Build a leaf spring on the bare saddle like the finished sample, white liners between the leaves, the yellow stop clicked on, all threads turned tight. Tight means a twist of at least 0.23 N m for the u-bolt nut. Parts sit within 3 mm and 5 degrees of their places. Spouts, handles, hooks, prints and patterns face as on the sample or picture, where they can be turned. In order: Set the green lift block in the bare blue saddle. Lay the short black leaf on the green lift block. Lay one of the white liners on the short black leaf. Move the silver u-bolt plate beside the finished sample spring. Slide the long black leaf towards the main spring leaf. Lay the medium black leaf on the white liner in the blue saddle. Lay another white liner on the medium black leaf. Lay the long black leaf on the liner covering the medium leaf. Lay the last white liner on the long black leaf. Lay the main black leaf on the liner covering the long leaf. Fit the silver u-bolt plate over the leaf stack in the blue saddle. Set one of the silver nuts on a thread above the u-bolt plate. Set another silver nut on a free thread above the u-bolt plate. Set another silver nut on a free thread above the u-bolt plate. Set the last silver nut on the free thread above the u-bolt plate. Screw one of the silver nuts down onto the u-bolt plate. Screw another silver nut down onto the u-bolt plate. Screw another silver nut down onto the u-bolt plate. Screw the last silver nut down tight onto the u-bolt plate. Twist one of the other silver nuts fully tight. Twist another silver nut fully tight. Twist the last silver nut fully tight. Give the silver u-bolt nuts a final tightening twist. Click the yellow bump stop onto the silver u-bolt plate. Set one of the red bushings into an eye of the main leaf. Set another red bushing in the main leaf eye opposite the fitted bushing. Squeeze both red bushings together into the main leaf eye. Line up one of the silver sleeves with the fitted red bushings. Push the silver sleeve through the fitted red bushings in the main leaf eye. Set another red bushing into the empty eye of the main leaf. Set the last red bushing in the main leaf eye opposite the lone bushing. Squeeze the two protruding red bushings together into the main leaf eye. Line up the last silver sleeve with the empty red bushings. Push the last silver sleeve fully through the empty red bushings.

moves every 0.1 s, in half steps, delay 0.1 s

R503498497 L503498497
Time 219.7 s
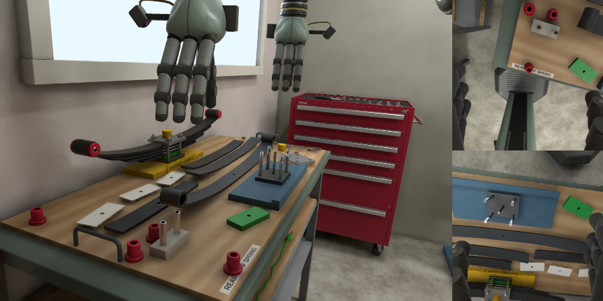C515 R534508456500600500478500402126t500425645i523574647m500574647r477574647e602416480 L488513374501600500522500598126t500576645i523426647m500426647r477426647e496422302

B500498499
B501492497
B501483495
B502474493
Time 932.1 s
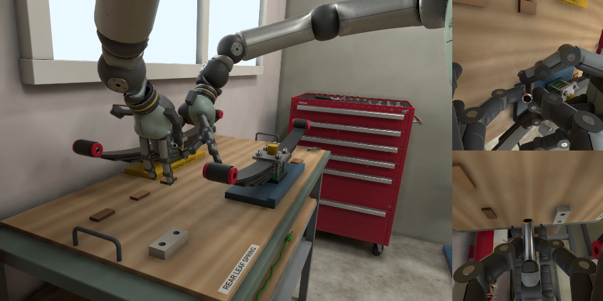C515 R472547437471572437591500458004t500489644i523589640m500511646r477591639e565468497 L472544433529571565529429564007t500513645i523423645m500489646r477419644e486453326

Rr500498501 Lt500492497m500511496
Ri500499501r500498501 Lt500497499m500504499
Ri500498501r500497502 Lt500501500m500500499
Ri500499501r500496502 Lm500500499
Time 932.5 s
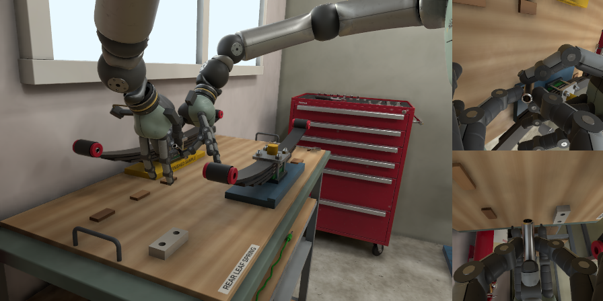C515 R472547437471572437591500458004t500489644i523589640m500511646r477587641e565468497 L472544433529571565529429564008t500513645i523423645m500488647r477419644e486453325

Lt500501500m500500499
Lt500501500m500499500
Ri500503498r500498501 Lt500503500m500497500
Rt500506498m500493497r500497501 Lt500507500i500492496m500493500r500493496
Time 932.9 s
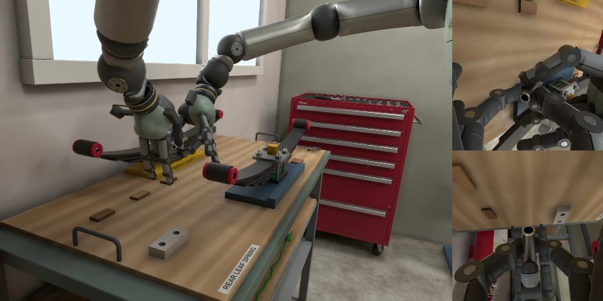C515 R472547437471572437591500458000t500493643i523586642m500505644r477583643e565468497 L472544433529571565529429564013t500516645i523423645m500486646r477419644e486453325

Rt500502500m500500501 Lt500507500i500485492m500493500r500487492
Rt500500501i500503498 Lt500507499i500484491m500495500r500487492
Rt500500501i500504497r500501499 Li500485490m500499500r500488491
Rt500501500i500505497m500499499r500503499 Li500489491r500490492
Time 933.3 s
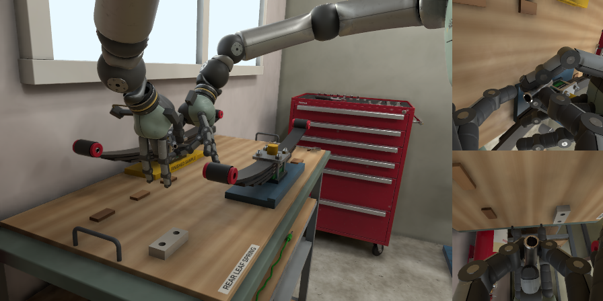C515 R472547437471572437591500458000t500494643i523587641m500504644r477580644e565468497 L472544433529571564529429564026t500523645i523408638m500479646r477407637e486453325

Rm500498499r500503498 L502496499t500499500i500492493r500492493
Ri500505497 L499492494t500498501i500495496
Rr500501499 L499484487t500497501
Rm500497499 L495478480i500498499
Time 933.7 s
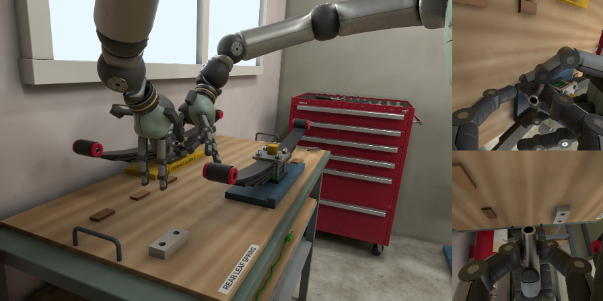C515 R472547437471572437591500458000t500494643i523590639m500505645r477583642e565468497 L471543432529571564529429564026t500523645i523398630m500480646r477399630e486452324

Rr500501500 L491472476
Rt500503499 L491472476r500499500
Rm500495498 L494476478499500498500t500502500m500498500
Rt500505498i500499501m500493497r500498501 L500484482496492495500t500505500m500495500
